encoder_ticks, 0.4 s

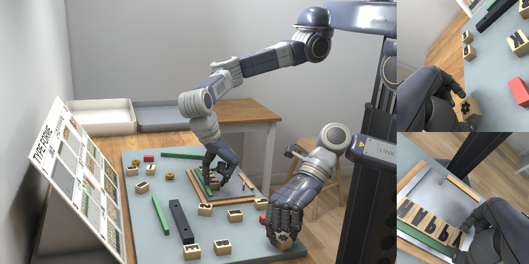R joints -5 74 -82 48 92 -99 -126, 474 31 53, 23 0 -97, -97 2 -23, 16, tips 15 25 124, 15 68 125, 7 45 63, -10 43 56, -22 42 51. L joints 96 41 -119 125 -6 -78 48, 401 288 45, 9 23 -97, -96 -23 -14, 23, tips 15 -20 124, 15 -73 125, 6 -43 74, -10 -40 66, -21 -40 59. Torso joints 587. Base. Camera 756 858 518, -25 -90 -35, -97 26 3
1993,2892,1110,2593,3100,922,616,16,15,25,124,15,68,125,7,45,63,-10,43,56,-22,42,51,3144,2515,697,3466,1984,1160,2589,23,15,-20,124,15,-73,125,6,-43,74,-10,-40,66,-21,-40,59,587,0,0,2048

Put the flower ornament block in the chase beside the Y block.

1995,2892,1110,2595,3099,921,615,1,15,31,122,16,61,124,7,44,63,-10,43,56,-22,42,50,3143,2514,699,3466,1985,1159,2588,18,15,-24,124,15,-70,125,6,-43,74,-10,-40,66,-21,-40,59,587,0,0,2048
